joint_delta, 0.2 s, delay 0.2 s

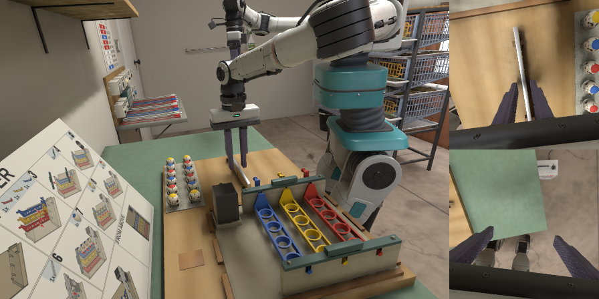R joints 95 28 -78 101 -83 103 -106, 430 -95 247, 0 0 -100, 0 -100 0, 128. L joints 87 64 -104 113 -98 75 -20, 403 303 55, 0 0 -100, 94 35 0, 26. Torso joints 383. Base. Camera 323 987 396, 15 -91 -39, -99 -13 -7

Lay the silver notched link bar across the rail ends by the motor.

L499500500499498498500474 B500500500
